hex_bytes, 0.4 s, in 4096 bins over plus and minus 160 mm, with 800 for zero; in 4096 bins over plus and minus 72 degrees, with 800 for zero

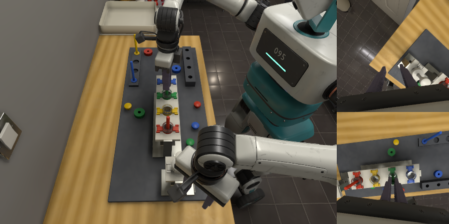R 5 579 575, 0 100 0, 24 0 97, 10. L 85 581 176, 0 100 0, -76 0 65, 50. Base. Camera 777, 1 79 61, 100 -2 0

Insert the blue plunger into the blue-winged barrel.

8008007BF800800800D258008008008008008009BE800800800
